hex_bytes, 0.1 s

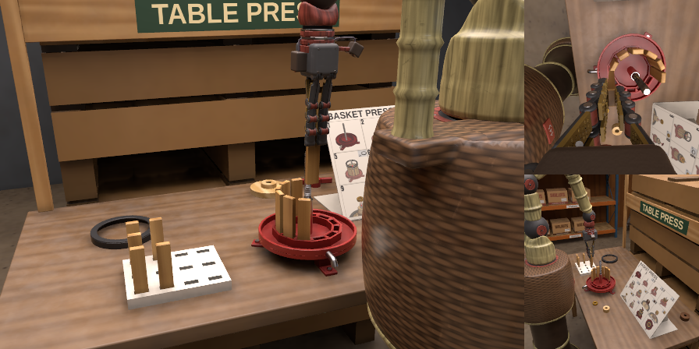R 99 237 936, -2 100 0, -32 0 95, 10. Base. Camera 526, -1 32 95, 100 2 0

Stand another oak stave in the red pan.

7E680790E800800800FF6800800800
